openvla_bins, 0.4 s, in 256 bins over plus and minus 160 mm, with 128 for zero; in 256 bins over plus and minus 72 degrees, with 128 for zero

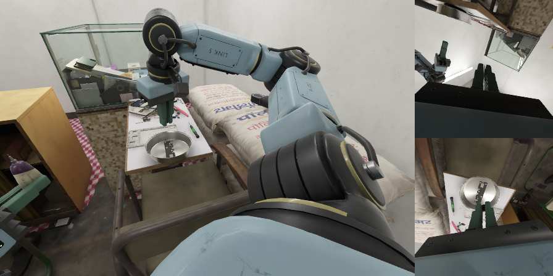R -111 -50 480, -12 72 69, -69 43 -58, 8. L -331 87 350, 19 -55 81, -98 -6 19, 5. Camera 1106, 0 -82 -57

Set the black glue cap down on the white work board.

153 119 157 120 152 142 1 128 128 128 123 143 105 1
